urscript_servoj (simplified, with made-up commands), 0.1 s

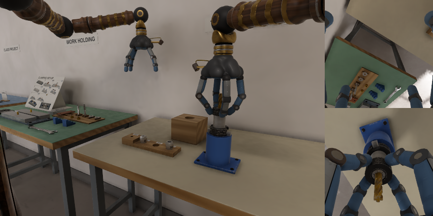R joints 58 76 -95 126 76 -94 118, 538 -214 192, 0 0 -100, 65 -76 0, 42, tips 0 -31 178, 30 -2 177, 2 31 178, -32 1 178. L joints 59 86 -81 104 88 -100 135, 671 344 329, 0 0 -100, 0 -100 0, 195, tips 0 110 179, 110 0 179, 0 -110 179, -110 0 179. Torso joints 394. Camera -46 -514 336, 70 68 -21, 70 -72 -1
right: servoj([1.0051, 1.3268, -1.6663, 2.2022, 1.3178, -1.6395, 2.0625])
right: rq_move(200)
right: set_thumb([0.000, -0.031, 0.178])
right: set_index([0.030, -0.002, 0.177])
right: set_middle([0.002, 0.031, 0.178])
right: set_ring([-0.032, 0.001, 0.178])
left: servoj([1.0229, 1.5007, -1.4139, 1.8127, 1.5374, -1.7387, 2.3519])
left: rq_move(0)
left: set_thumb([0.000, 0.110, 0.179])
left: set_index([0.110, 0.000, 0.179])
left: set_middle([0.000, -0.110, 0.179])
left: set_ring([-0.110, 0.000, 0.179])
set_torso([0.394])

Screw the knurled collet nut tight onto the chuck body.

right: servoj([1.0043, 1.3249, -1.6646, 2.2031, 1.3167, -1.6432, 2.0902])
right: rq_move(219)
right: set_thumb([0.000, -0.012, 0.168])
right: set_index([0.005, 0.006, 0.163])
right: set_middle([-0.003, 0.002, 0.162])
right: set_ring([-0.003, -0.006, 0.162])
